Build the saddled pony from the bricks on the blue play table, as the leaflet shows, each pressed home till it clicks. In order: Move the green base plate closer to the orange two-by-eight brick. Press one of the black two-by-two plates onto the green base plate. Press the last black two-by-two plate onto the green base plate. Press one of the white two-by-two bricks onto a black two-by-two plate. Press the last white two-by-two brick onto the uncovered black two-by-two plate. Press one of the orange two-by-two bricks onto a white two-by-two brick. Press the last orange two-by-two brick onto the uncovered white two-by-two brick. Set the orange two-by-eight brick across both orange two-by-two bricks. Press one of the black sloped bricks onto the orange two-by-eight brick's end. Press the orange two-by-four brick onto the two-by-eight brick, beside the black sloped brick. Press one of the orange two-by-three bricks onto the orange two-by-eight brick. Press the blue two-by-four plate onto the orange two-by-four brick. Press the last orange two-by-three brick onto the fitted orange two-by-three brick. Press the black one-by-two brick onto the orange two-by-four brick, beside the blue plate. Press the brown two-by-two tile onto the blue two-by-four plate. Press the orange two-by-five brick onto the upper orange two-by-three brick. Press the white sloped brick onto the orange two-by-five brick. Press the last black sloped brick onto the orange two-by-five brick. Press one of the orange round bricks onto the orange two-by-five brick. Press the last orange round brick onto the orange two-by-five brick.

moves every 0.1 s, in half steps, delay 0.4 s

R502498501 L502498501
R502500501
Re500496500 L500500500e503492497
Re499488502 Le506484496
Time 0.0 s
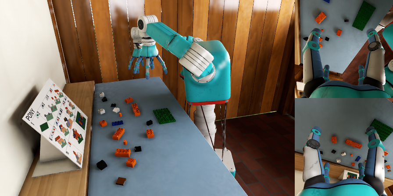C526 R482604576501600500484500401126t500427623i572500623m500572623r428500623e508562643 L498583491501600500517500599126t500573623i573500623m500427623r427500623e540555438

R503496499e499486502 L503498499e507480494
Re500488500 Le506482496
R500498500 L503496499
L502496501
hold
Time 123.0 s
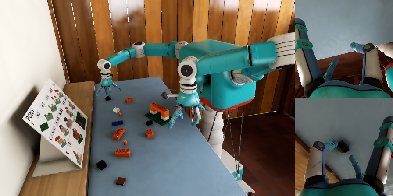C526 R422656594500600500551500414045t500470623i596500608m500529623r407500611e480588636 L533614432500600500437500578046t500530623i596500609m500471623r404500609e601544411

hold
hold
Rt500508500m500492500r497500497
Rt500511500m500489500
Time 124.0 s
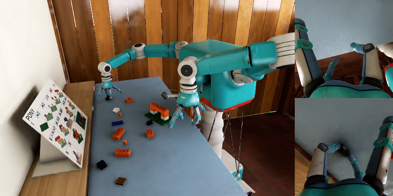C526 R422660594500600500551500414029t500480623i596500608m500522623r407500611e479590636 L534614432500600500437500578046t500530623i596500609m500471623r404500609e601544411

Ri495500504r505500504
Ri495500504r506500504
Ri495500503r506500504
hold
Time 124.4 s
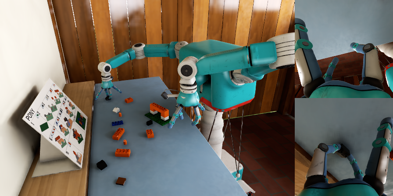C526 R422659594500600500551500414025t500481622i593500612m500520622r408500612e479590636 L534614432500600500437500578046t500530623i596500609m500471623r404500609e601544411

Ri498500501r504500502
R507488495500496500500i495500503
R521474485500490500500i494500503r503500501
R540466468500478500500r503500502
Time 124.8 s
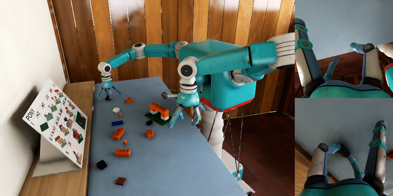C526 R422660594500600500551500414025t500481622i587500616m500520622r415500617e479590636 L534614432500600500437500578046t500530623i596500609m500471623r404500609e601544411

R561468449500466500500i497500502r504500502
R577470436500460500500i496500502e503476507
R587472427500456500500
R590472423500456500500i499500500
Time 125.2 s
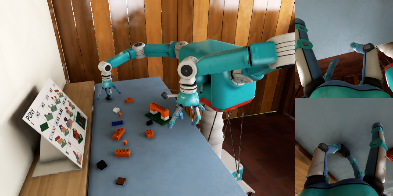C526 R424657592500600500554500416025t500481622i581500619m500520622r420500620e480589636 L533614432500600500437500578046t500530623i596500609m500471623r404500609e601544411

R590472421500456500500i499500500r501500500
R590472423500456498500
R590474423498458498500
R590474423498458500500e485492455
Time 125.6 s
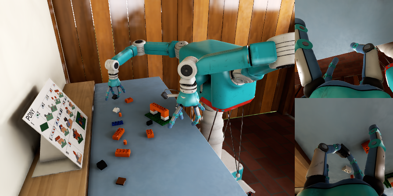C526 R440651579500600500576501435025t500481622i577500622m500520622r424500622e480584638 L534614432500600500437500578046t500530623i596500609m500471623r404500609e601544411

R590472423500456500500e483486441
R589472425502456498500
R590472423500458500500
R590474421498458500500
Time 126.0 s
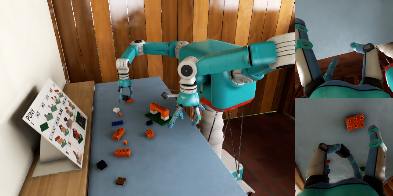C526 R460646562500600500593500464025t500481622i575500622m500520622r425500622e478583632 L534614432500600500437500578046t500530623i596500609m500471623r404500609e601544411

R590476423500458500500
R590482423500456500500
R590488423500456498500
R587494427500456498500e514496399
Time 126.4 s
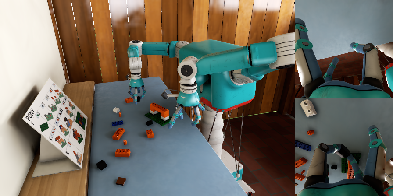C526 R479640545500600500600500497025t500481622i575500622m500520622r425500622e475581617 L534614432500600500437500578046t500530623i596500609m500471623r404500609e601544411

R580496434498458500500
R566500444498458500500
R554504454500456500500
R538510468500466500500
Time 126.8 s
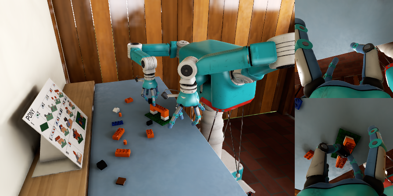C526 R497637530500600500597500526025t500481622i575500622m500520622r425500622e475581596 L534614432500600500437500578046t500530623i596500609m500471623r404500609e601544411

R523514482498480500500
R511512492
R502506498500498500500
R502502500
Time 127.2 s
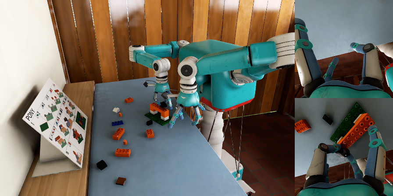C526 R514637515500600500581500559025t500481622i575500622m500520622r425500622e479580578 L534614432500600500437500578046t500530623i596500609m500471623r404500609e601544411

hold
hold
hold
hold
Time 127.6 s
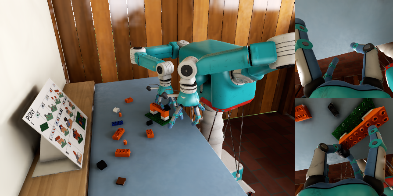C526 R517640512500600500575500567025t500481622i575500622m500520622r425500622e480582575 L534614432500600500437500578046t500530623i596500609m500471623r404500609e601544411

hold
R500498502
R500500502500502500500
R502502502
R502504500
R502506500
R502506500
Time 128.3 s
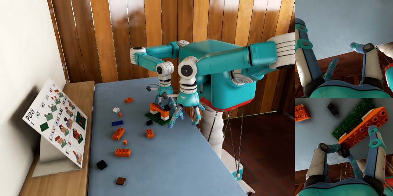C526 R517640512500600500575500566025t500481622i575500622m500520622r425500622e480583575 L534614432500600500437500578046t500530623i596500609m500471623r404500609e601544411

R502506500
R502510502
R500510502
R502508500
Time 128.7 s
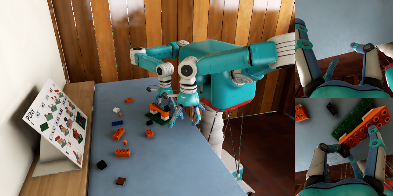C526 R517641512500600500575500566025t500481622i575500622m500520622r425500622e480583575 L534614432500600500437500578046t500530623i596500609m500471623r404500609e601544411

hold
hold
hold
hold
hold
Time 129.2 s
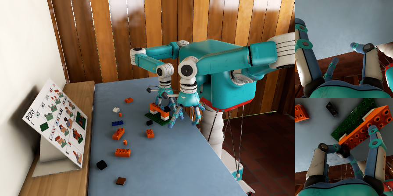C526 R517642512500600500575500566025t500482621i575500622m500520622r425500622e480584575 L534614432500600500437500578046t500530623i596500609m500471623r404500609e601544411

R502504502t500511495m500483492
R502502502t500499500m500499500
R502500500t500499500m500501500
R500498500t500498500m500502500
Rt500497500m500503500
Rt500494500i506500497m500506500r494500497
Rt500493501i512500494m500506501r487500493
Ri512500493r486500492
Rt500497501i511500493r487500491
Ri509500493r491500493
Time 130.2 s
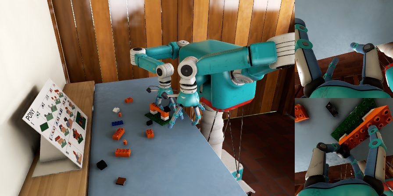C526 R517642512500600500575500566031t500478622i575500622m500523622r425500622e480584575 L534614432500600500437500578046t500530623i596500609m500471623r404500609e601544411

R502494502i508500494m500501500r494500495 L498500502500502500500
R496474510r496500497 L479508505500508500500
R488456522 L454518509500516500500
R472454550500502500500i501500499 L429530515500522500500
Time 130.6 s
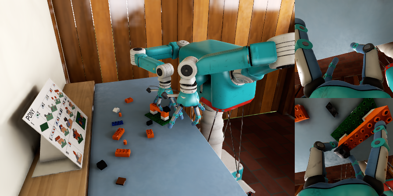C526 R517642512500600500575500566044t500471623i588500615m500528623r411500614e480584575 L534614432500600500437500578046t500530623i596500609m500471623r404500609e601544411

R455460576500506500500 L410540518500528500500
R444464592500508500500 L399544520500530502500e392514531
R439468599502508500500e485474617 L393546521500532502500
R439470601502508500500e494478625 L393546521500532502500
